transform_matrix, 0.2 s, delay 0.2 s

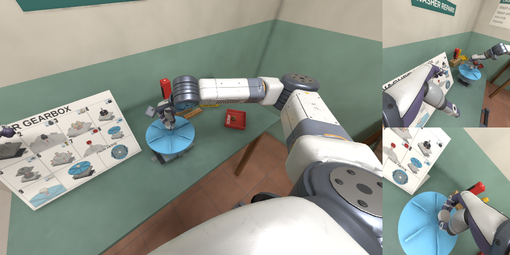R 516 -145 174, 0 0 -100, 98 18 0, 29, tips 15 24 124, 24 67 125, 6 69 125, -10 42 56, -22 42 51. L 479 279 328, -32 -66 -68, -87 49 -7, 96, tips 15 12 123, 21 -104 125, 4 -106 125, -13 -107 122, -28 -104 102. Base. Head -28 48. Camera 119 -37 596, 59 -31 -74, -47 -88 0
right matrix: -0.181 0.983 -0.005 0.516 0.983 0.181 0.001 -0.145 0.002 -0.004 -1.000 0.174; gripper: 0.029; thumb: 0.015 0.024 0.124; index: 0.024 0.067 0.125; middle: 0.006 0.069 0.125; ring: -0.010 0.042 0.056; little: -0.022 0.042 0.051
left matrix: -0.378 -0.868 -0.320 0.479 -0.564 0.491 -0.664 0.279 0.734 -0.070 -0.676 0.328; gripper: 0.096; thumb: 0.015 0.012 0.123; index: 0.021 -0.104 0.125; middle: 0.004 -0.106 0.125; ring: -0.013 -0.107 0.122; little: -0.028 -0.104 0.102
base: 0.000 0.000 0.000
head: -0.489 0.840

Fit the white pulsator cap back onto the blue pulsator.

right matrix: -0.181 0.983 -0.005 0.515 0.983 0.181 0.001 -0.144 0.002 -0.004 -1.000 0.163; gripper: 0.014; thumb: 0.016 0.034 0.122; index: 0.023 0.062 0.123; middle: 0.006 0.063 0.124; ring: -0.011 0.042 0.057; little: -0.021 0.041 0.052
left matrix: -0.378 -0.868 -0.321 0.479 -0.564 0.491 -0.664 0.279 0.734 -0.070 -0.676 0.328; index: 0.021 -0.106 0.124
head: -0.487 0.840
